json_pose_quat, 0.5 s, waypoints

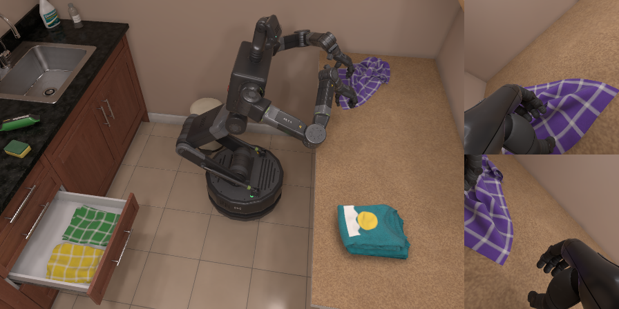R 511 -2 916, 6 1 -100, 97 23 6, 39, tips 15 20 125, 21 74 125, 4 74 125, -13 74 122, -28 77 109. L 501 215 926, 4 0 -100, -100 0 -4, 40, tips 15 -20 124, 21 -74 126, 4 -74 125, -13 -74 122, -28 -77 110. Base. Camera 251 -1446 2130, -15 64 -76, 98 19 -3
{"right": {"position": [0.511, -0.002, 0.916], "rotation": [0.020, 0.619, 0.785, 0.022], "gripper": 0.039, "thumb": [0.015, 0.020, 0.125], "index": [0.021, 0.074, 0.125], "middle": [0.004, 0.074, 0.125], "ring": [-0.013, 0.074, 0.122], "little": [-0.028, 0.077, 0.109]}, "left": {"position": [0.501, 0.215, 0.926], "rotation": [0.013, -0.708, 0.706, -0.015], "gripper": 0.040, "thumb": [0.015, -0.020, 0.124], "index": [0.021, -0.074, 0.126], "middle": [0.004, -0.074, 0.125], "ring": [-0.013, -0.074, 0.122], "little": [-0.028, -0.077, 0.110]}, "base": [0.000, 0.000, 0.000]}

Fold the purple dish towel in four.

{"right": {"position": [0.537, 0.094, 0.868], "rotation": [0.005, 0.629, 0.778, 0.005], "middle": [0.004, 0.073, 0.125], "ring": [-0.013, 0.074, 0.121], "little": [-0.028, 0.076, 0.109]}, "left": {"position": [0.493, 0.354, 0.926], "rotation": [0.030, -0.707, 0.706, -0.032], "index": [0.021, -0.074, 0.125], "ring": [-0.013, -0.073, 0.122], "little": [-0.028, -0.076, 0.110]}, "base": [-0.001, -0.002, 0.000]}
